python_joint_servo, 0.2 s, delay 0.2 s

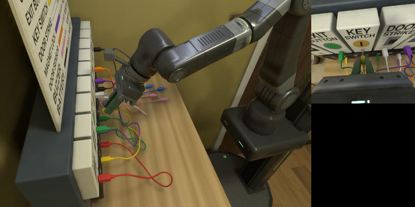R joints -10 31 74 -12 41 21, 715 21 197, 58 -4 -81, -7 -100 0, 13. Torso joints 475. Camera 746 486 643, -26 -69 -68, -96 29 7
arm.servo_j([-0.178, 0.550, 1.286, -0.217, 0.707, 0.371])
arm.gripper.move(0.013)
torso.move(0.475)

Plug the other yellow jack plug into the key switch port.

arm.servo_j([-0.173, 0.571, 1.253, -0.211, 0.718, 0.361])
arm.gripper.move(0.000)
